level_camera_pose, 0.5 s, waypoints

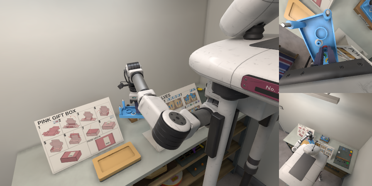R -47 458 685, 1 100 0, 17 0 99, 14. Base. Camera 730, -4 46 89, 100 9 0
R488615421501600500517500599014 B500500500

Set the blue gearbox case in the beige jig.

R461651404500600500462500592000
